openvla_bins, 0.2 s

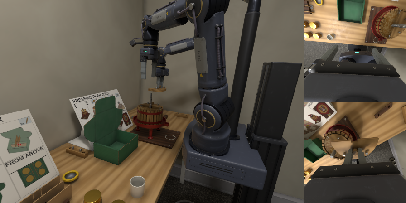R 52 -106 1099, -5 97 24, 78 -12 62, 17. L -16 -122 751, -6 97 24, 38 -20 90, 110. Base. Camera 482, 6 -97 -24

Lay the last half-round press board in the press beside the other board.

110 125 95 125 191 144 0 128 128 128 128 128 128 255 128 128 128
